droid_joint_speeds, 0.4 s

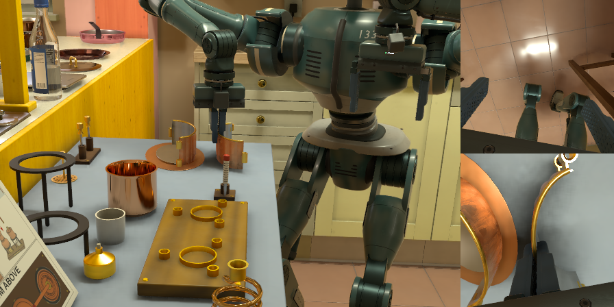R joints 124 46 -124 118 -73 73 28, 394 -194 53, 0 0 -100, -58 82 0, 3. L joints 118 41 -98 97 -68 97 -124, 450 182 178, 0 0 -100, 0 -100 0, 110. Torso joints 253. Base. Camera 1533 378 427, -86 -41 -31, -44 90 2

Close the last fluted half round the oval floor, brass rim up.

[0.30, 0.05, 0.13, -0.16, 0.36, 0.34, -0.23, 1.00, 0.00, 0.00, 0.00, 0.00, 0.00, 0.00, 0.00, 0.00, 0.000, 0.000, 0.000, 0.000]
